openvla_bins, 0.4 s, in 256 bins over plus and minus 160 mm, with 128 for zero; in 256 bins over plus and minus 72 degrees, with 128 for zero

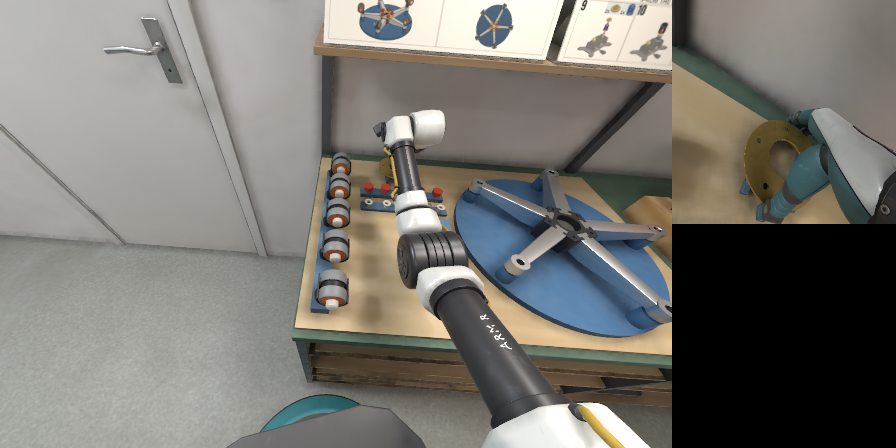R 193 -180 755, -5 62 78, 13 -77 62, 96, tips 15 -18 119, 22 112 121, 4 111 123, -12 108 121, -28 102 104. Base. Head -13 35. Camera 485, 5 -64 -76

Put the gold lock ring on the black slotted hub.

128 126 125 128 128 128 255 128 128 128 128 128 128 128 127 129 128 128 128 128 128 128 128 128 128 128 128
